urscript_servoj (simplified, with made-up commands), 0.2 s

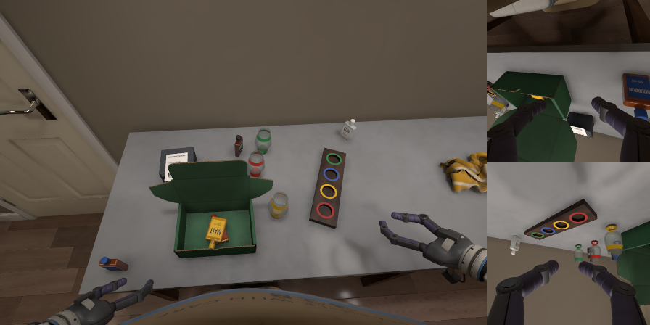R joints -58 43 25 122 -23 -1 -52, 268 -382 1051, 74 34 -58, -42 91 0, 26, tips 0 -22 146, 0 21 147. L joints 24 65 -123 133 55 -34 -36, 181 246 989, 53 -34 -78, 16 94 -30, 61, tips 0 39 146, 0 -39 146. Torso joints 726. Base. Head -4 54. Camera 83 -5 1586, 59 -4 -81, -7 -100 0
right: servoj([-1.0158, 0.7496, 0.4310, 2.1315, -0.4074, -0.0184, -0.9161])
right: rq_move(202)
right: set_thumb([0.000, -0.022, 0.146])
right: set_index([0.000, 0.021, 0.147])
left: servoj([0.4136, 1.1384, -2.1553, 2.3200, 0.9674, -0.5862, -0.6366])
left: rq_move(132)
left: set_thumb([0.000, 0.039, 0.146])
left: set_index([0.000, -0.039, 0.146])
set_torso([0.726])
set_base([0.000, 0.000, 0.0000])
set_head([-0.0683, 0.9436])

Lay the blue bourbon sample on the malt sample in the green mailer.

right: servoj([-1.0175, 0.7493, 0.4332, 2.1342, -0.4072, -0.0201, -0.9147])
right: set_index([0.000, 0.021, 0.146])
left: servoj([0.1348, 1.1307, -2.0667, 2.1653, 1.2507, -0.3565, -0.7927])
left: set_thumb([0.000, 0.040, 0.146])
